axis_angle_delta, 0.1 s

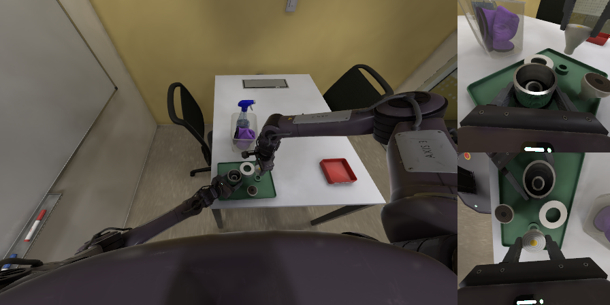R 465 -184 126, 0 1 -100, 99 16 0, 48. L 468 -64 29, 58 -69 -42, -77 -64 0, 79. Base. Head -5 56. Camera 127 -7 784, 56 -5 -83, -8 -100 0

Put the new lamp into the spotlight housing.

right position: 0.0 2.8 1.6; rotation: -0.53 0.78 0.33 0.3; gripper: 3.2
left position: 0.0 0.0 0.0; rotation: -0.57 0.64 -0.51 0.1; gripper: 6.5
base: 0.0 0.0 0.0
head: -0.1 0.0
